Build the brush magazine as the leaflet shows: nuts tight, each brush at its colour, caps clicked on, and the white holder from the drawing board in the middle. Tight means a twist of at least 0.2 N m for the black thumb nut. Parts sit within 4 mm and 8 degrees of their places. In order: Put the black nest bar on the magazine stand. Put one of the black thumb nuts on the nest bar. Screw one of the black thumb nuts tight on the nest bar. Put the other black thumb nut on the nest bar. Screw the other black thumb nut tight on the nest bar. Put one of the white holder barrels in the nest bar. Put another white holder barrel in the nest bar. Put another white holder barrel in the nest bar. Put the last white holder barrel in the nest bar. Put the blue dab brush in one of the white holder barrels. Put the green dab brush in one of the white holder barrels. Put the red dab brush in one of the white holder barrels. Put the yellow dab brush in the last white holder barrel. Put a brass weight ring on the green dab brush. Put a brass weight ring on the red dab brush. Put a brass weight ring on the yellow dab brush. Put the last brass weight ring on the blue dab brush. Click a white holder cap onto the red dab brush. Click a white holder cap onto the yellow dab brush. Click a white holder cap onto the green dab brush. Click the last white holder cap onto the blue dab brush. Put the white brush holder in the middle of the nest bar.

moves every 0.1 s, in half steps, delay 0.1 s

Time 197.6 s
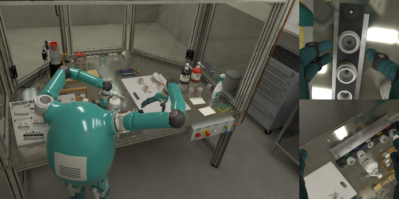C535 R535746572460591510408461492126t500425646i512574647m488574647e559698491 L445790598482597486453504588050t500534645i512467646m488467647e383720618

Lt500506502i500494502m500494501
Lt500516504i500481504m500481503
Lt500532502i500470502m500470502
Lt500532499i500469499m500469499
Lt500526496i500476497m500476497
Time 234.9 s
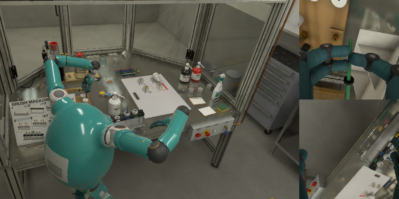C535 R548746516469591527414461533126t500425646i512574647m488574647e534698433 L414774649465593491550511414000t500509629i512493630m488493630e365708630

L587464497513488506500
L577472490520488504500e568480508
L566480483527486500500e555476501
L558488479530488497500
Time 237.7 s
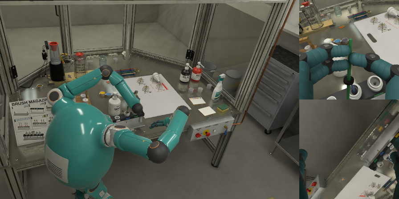C535 R549746516469591527414461533126t500425646i512574647m488574647e534698433 L501758618480523595597520515000t500509629i512493630m488493630e460694578

L552496479532502481500
L546498481528502483500
L539498483523504486500
L528498489518504490500
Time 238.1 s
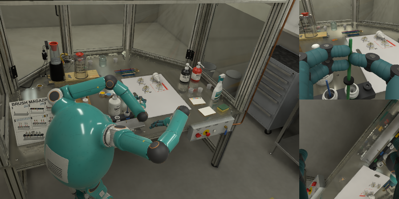C535 R549746516469591527414461533126t500425646i512574647m488574647e534698433 L511757614483505598599504516000t500509629i512493630m488493630e466705569

L517498493510502493500
L507500496505502496500
L502500499
hold
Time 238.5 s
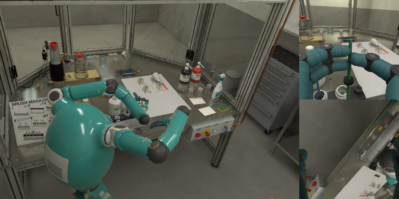C535 R548746516469591527414461533126t500425646i512574647m488574647e534698433 L514757613485500599599500515000t500509629i512493630m488493630e468707567

hold
L495500512
L490502526501498502500
L485504545
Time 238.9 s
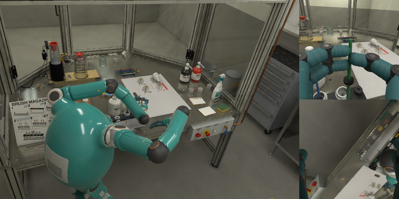C535 R549746516469591527414461533126t500425646i512574647m488574647e534698433 L512757616484500599599500516000t500509629i512493630m488493630e467707568

L480508555503500503500
L480510555
L483514545503500501500
L490520528
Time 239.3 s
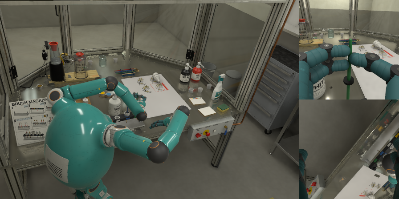C535 R548746516469591527414461533126t500425646i512574647m488574647e534698433 L508759627484498599599502516000t500509629i512493630m488493630e466707575

L495528512
L499532503
L500534500
L500538500
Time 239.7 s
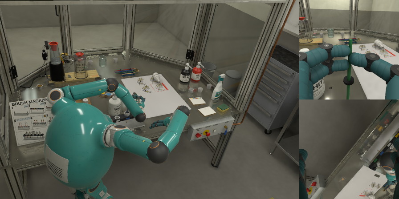C535 R549746516469591527414461533126t500425646i512574647m488574647e534698433 L508765629484497599599502516000t500509629i512493630m488493630e467711576

L500542500
L500548500
L500554500e505550509
L502556499e501556516
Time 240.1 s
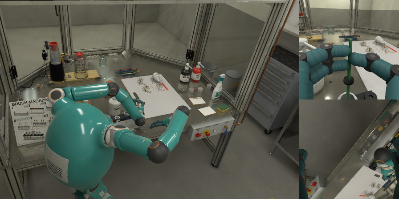C535 R548746516469591527414461533126t500425646i512574647m488574647e534698433 L508775629484497599599502516000t500509629i512493630m488493630e468718576

L500556500e498558520
L500548500e495552518
L500540500e497542509
L500528500500502500500
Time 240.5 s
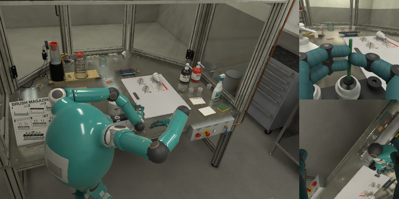C535 R548746516469591527414461533126t500425646i512574647m488574647e534698433 L508786629484498599599502516000t500509629i512493630m488493630e468731580

L499516498
L500506500
hold
hold
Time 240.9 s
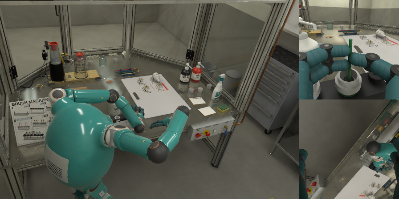C535 R548746516469591527414461533126t500425646i512574647m488574647e534698433 L508789629485497599599502515000t500509629i512493630m488493630e468735580

hold
L500498500t500497498i500502499m500502499
Lt500501500i500501500m500501500
L500498500t500502500i500498500m500498500
Lt500503500i500497500m500497500
Lt500504500i500495500m500495500
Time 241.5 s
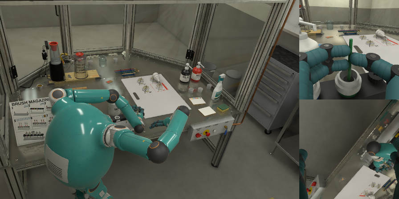C535 R548746516469591527414461533126t500425646i512574647m488574647e534698433 L508789629485498599599502515000t500510629i512493630m488492630e468734580

Lt500506500i500492500m500493500
hold
hold
hold
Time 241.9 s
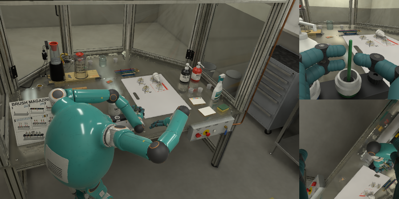C535 R548746516469591527414461533126t500425646i512574647m488574647e534698433 L508789629485498599599502515013t500516630i512486630m488486630e468734580

hold
L502492487
L505484469
L507474456496500501500
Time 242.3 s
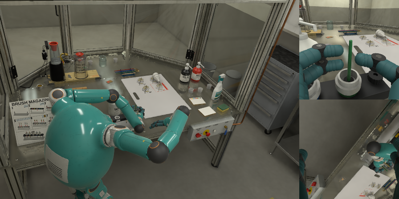C535 R548746516469591527414461533126t500425646i512574647m488574647e534698433 L508788627485497599599502515015t500517629i512484630m488485630e468733578

L504468455490500503500
L499464471481500506500
L492464488471502509500
L489462499466504511500
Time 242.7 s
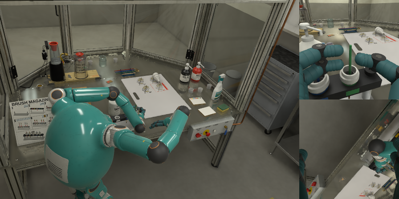C535 R549746516469591527414461533126t500425646i512574647m488574647e534698433 L509781619485507599599507514015t500517629i512484630m488485630e468720579

L490464501463504510500
L490464501463504510500
L490462501465506509500
L488462502465508509500
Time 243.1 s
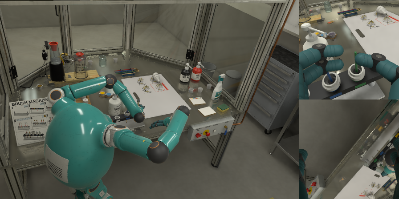C535 R549746516469591527414461533126t500425646i512574647m488574647e534698433 L506774619487533594598517507015t500517629i512484630m488485630e460704588

L489464504463510510500
L489464504463510508500
L489462504464512507500
L489462504466512507500
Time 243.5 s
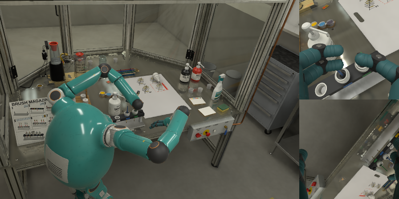C535 R548746516469591527414461533126t500425646i512574647m488574647e534698433 L504766619491556582597524494015t500517629i512484630m488485630e449693598

L489464504466512507500
L489464504464514505500
L489464506464516505500
L487466506466516505500
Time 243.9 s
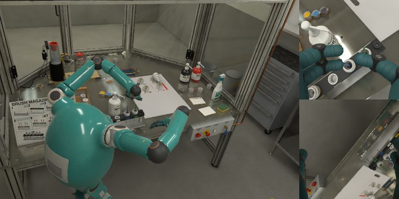C535 R549746516469591527414461533126t500425646i512574647m488574647e534698433 L501758620496576565594524477015t500517629i512484630m488485630e437687607

L487466506467516502500
L489464506467518502500
L489464504466518500500
L489466504466518500500
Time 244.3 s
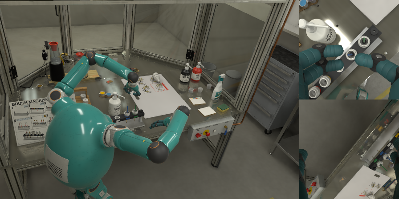C535 R548746516469591527414461533126t500425646i512574647m488574647e534698433 L499751620502590544589518459015t500517629i512484630m488485630e425687615

L487466506468518498500
L487466506468520498500
L489466506468520498500
L489466506467520496500
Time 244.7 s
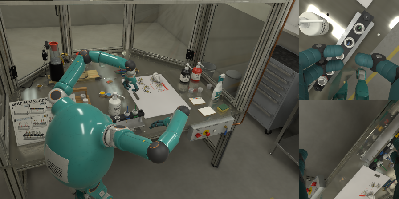C535 R548746516469591527414461533126t500425646i512574647m488574647e534698433 L496744621508598520582505444015t500517629i512484630m488485630e417689621

L489466506468520493500
L489466506468520493500
L489466506470520491500
L487468504470518491500
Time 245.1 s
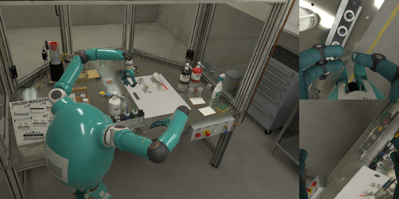C535 R548746516469591527414461533126t500425646i512574647m488574647e534698433 L494736621514599495573486433015t500517629i512484630m488485630e412693625

L485470505470518491500
L477478505474518490500
L463486508480516490500
L440502511489514493500
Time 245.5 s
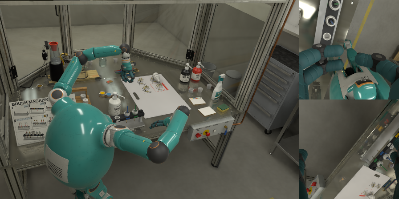C535 R549746516469591527414461533126t500425646i512574647m488574647e534698433 L491731622519595474563468429015t500517629i512484630m488485630e409696627

L422516512497510497500e421512517
L407526513502508499500e407510511
L399532513504508501500e401514506
L397534514504508501500e399516499
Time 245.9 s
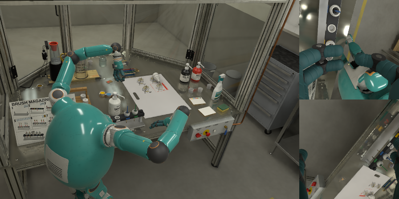C535 R548746516469591527414461533126t500425646i512574647m488574647e534698433 L472734624520593470555464424015t500517629i512484630m488485630e386700631

L397536514504506501500
L397532514506506500500
L397536514506508500500
L397534514506508500500
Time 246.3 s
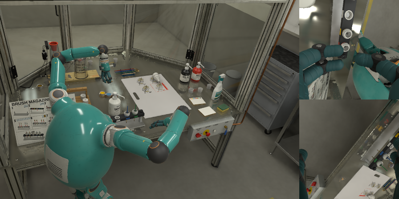C535 R549746516469591527414461533126t500425646i512574647m488574647e534698433 L449742628519594473551467420015t500517629i512484630m488485630e364704628

L397534514506508500500
L397534514505508503500
L397534514505508503500
L397534514506508500500
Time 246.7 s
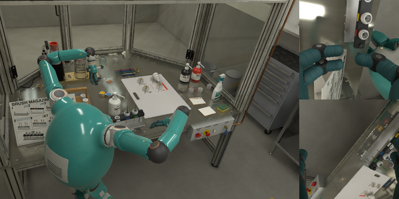C535 R548746516469591527414461533126t500425646i512574647m488574647e534698433 L429749630518595476546470417015t500517629i512484630m488485630e349707622

L397534514506508500500
L397532514506506500500
L399532513506506500500
L399534513505508503500
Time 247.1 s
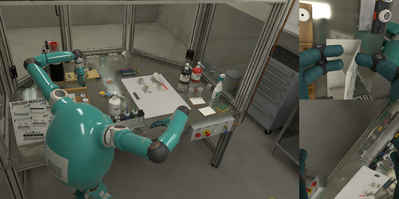C535 R548746516469591527414461533126t500425646i512574647m488574647e534698433 L404757634517596480541475412015t500517629i512484630m488485630e330707604

L397534514505508503500e458498436
L398534516506508500500e463500436
L398534516506508500500e469500441
L397534514507506502500
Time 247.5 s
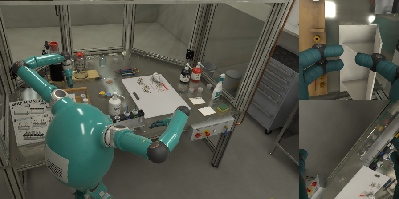C535 R549747516469591527414461533126t500425646i512574647m488574647e534698434 L384764637516597482536478410015t500517629i512484630m488485630e323707593

L399534513507506502500
L397534514507508502500
L398534516507508502500
L398534516507508502500
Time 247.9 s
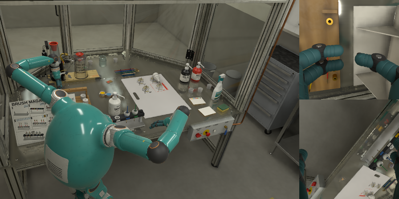C535 R549746516469591527414461533126t500425646i512574647m488574647e534698433 L358772640514598487531483406015t500517629i512484630m488485630e318705580

L399534513506508500500e491504478
L407530513504506501500e493506483
L422526512505506503500e498504492
L444520507e499502496
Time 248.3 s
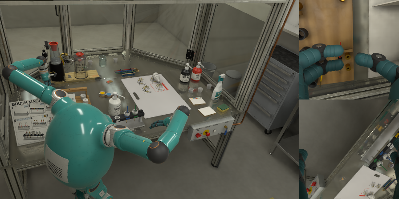C535 R548746516469591527414461533126t500425646i512574647m488574647e534698433 L337779643513599490526487404015t500517629i512484630m488485630e317706577

L466510505503502501500
L486504502
L496502499
L500500500
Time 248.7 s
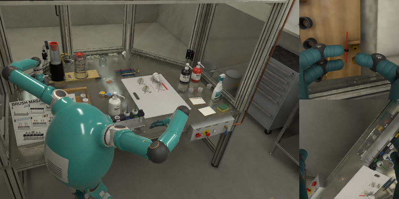C535 R548746516469591527414461533126t500425646i512574647m488574647e534698433 L331781644512599491525488404015t500517629i512484630m488485630e316706577

hold
L500502500
L500512500
L497530497
L494556494
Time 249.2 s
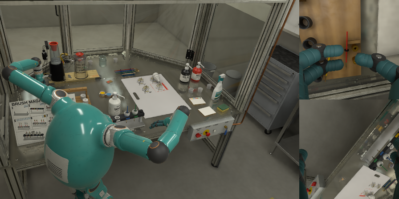C535 R548746516469591527414461533126t500425646i512574647m488574647e534698433 L331783644512599491525488404015t500517629i512484630m488485630e316706577

L493578492
L491592490502498499500
L490598488
L491598490e507518536
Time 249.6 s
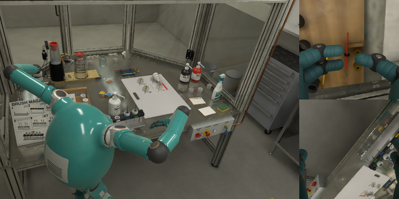C535 R549746516469591527414461533126t500425646i512574647m488574647e534698433 L329801642512599491525489404015t500517629i512484630m488485630e318707582

L491592490499500498500
L496578493
L500562494
L503548495
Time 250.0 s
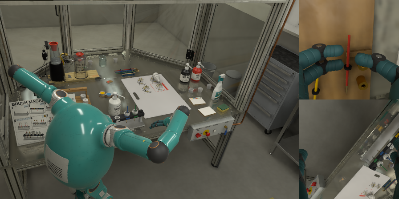C535 R548746516469591527414461533126t500425646i512574647m488574647e533698433 L327820640513599491525488404015t500517629i512484630m488485630e320711592

L505536496
L504524499
L501514497
hold
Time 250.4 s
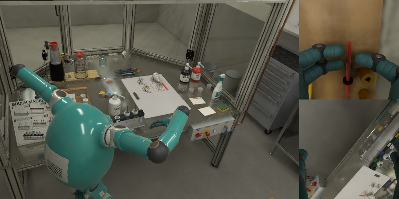C535 R549746516469591527414461533126t500425646i512574647m488574647e534698433 L328827639513599491525488404015t500517629i512484630m488485630e322712596

hold
hold
L501500502t500494500i500505500m500504500
hold
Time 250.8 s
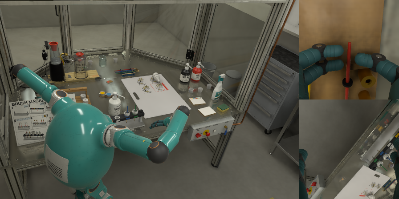C535 R548746516469591527414461533126t500425646i512574647m488574647e534698433 L328827639513599491525488404013t500516629i512485630m488485630e322712596

Li500505500m500504500
Lt500496500i500505500m500504500
Lt500497500i500505500m500504500
Lt500497500i500505500m500504500
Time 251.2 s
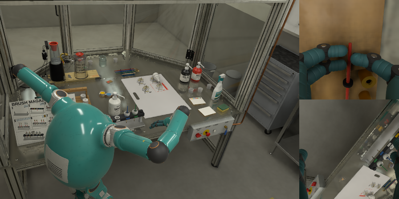C535 R548746516469591527414461533126t500425646i512574647m488574647e534698433 L328827639513599491525488404002t500510630i512491631m488490630e322712596

Lt500496500i500505500m500505500
Lt500501500i500501500m500502500
Lt500499498i500502498m500501499
Lt500497497i500503497m500502498
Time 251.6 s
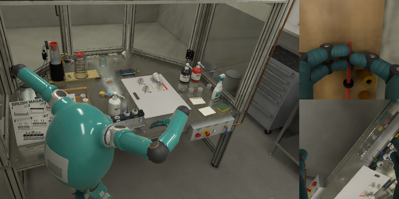C535 R549746516469591527414461533126t500425646i512574647m488574647e534698433 L328827639513599491525488404000t500509630i512493631m488493631e322712596

Lt500495496i500503497
Lt500495497
Li500504498m500503499
hold
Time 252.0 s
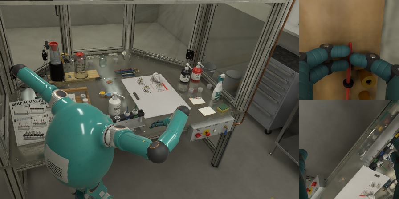C535 R549746516469591527414461533126t500425646i512574647m488574647e534698433 L328827639513599491525488404000t500509629i512493630m488493630e322712596

hold
hold
L500492500
L500482500
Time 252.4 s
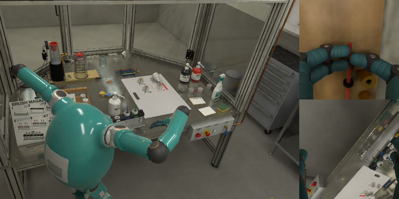C535 R549746516469591527414461533126t500425646i512574647m488574647e534698433 L328826639513599491525488404000t500509629i512493631m488493630e322712595

L500464500500498500500e492484475
L500452500
L499466498
L502488499
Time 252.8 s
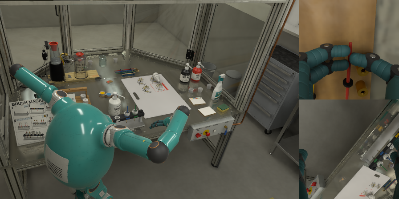C535 R549746516469591527414461533126t500425646i512574647m488574647e534698433 L328819639513599492526488404000t500509629i512493631m488493630e320709590

L501498502
hold
L503496501500498500500
L518474505496490501500
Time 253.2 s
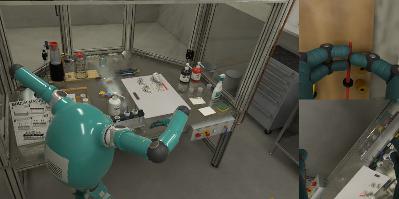C535 R548746516469591527414461533126t500425646i512574647m488574647e534698433 L328818639513599492526488404000t500509629i512493631m488493630e320709590

L533452511492482501500
L547444516487474500500
L556444518485468500500
L559446519484466503500
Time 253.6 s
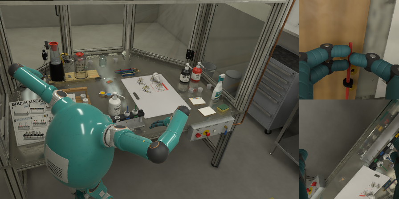C535 R549746516469591527414461533126t500425646i512574647m488574647e534698433 L338807642515598486544481412000t500509629i512493631m488493630e320708589

L559446519484466503500
L560446519484466503500
L561446520484466503500
L559446519482466504500
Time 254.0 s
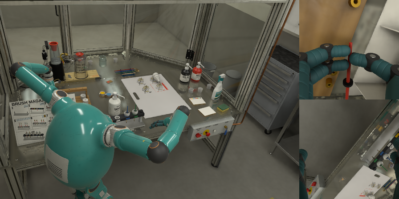C535 R548746516469591527414461533126t500425646i512574647m488574647e534698433 L351795646517596479565473429000t500509629i512493631m488493630e322708593

L559446519483466505500
L559446519483466505500
L559446519483466505500
L559446519483468507500
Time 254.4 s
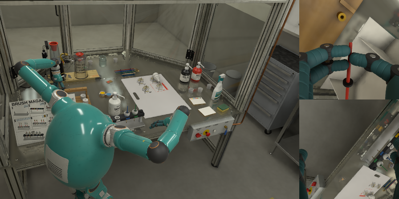C535 R548746516469591527414461533126t500425646i512574647m488574647e534698433 L364783650519594472582469452000t500509629i512493631m488493630e326709600

L559446521483468507500
L559448519483468507500
L555452516482468510500
L547462508482468510500
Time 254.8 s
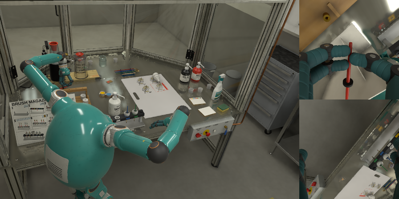C535 R548746516469591527414461533126t500425646i512574647m488574647e534698433 L377771654521591465593470477000t500509629i512493631m488493630e332710608

L540470502482468510500
L532482494481470512500
L526490490480472515500
L521496487480472515500
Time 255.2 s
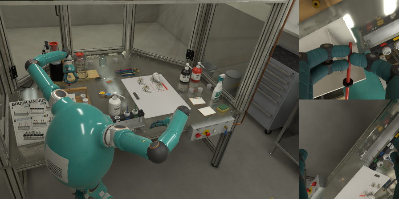C535 R548746516469591527414461533126t500425646i512574647m488574647e534698433 L384767653521588457597478503000t500509629i512493631m488493630e336711613

L520496485481472514500e510496512
L520498485481472514500e510494512
L520496485482472516500
L520500483481472519500
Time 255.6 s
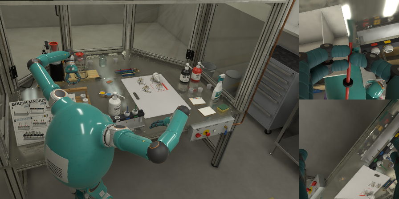C535 R549747516469591527414461533126t500425646i512574647m488574647e534698433 L389766650521584450596491527000t500509629i512493631m488493630e338711615

L520494485480472517500
L520496485480474517500
L520498485481474519500
L520496485481474521500
